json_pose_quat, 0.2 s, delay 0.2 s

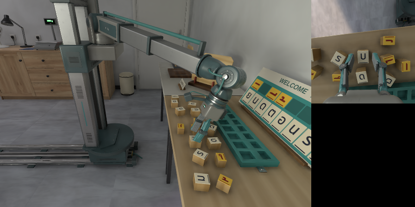R 541 -732 57, -34 2 -94, 8 100 0, 50. Base. Camera 372 -1203 421, 3 89 -46, 100 -3 1
{"arm": {"position": [0.541, -0.732, 0.057], "rotation": [0.174, -0.039, -0.984, -0.004], "gripper": 0.050}, "base": [0.000, 0.000, 0.000]}

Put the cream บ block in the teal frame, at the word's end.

{"arm": {"position": [0.541, -0.732, 0.037], "rotation": [0.173, -0.039, -0.984, -0.004], "gripper": 0.010}}
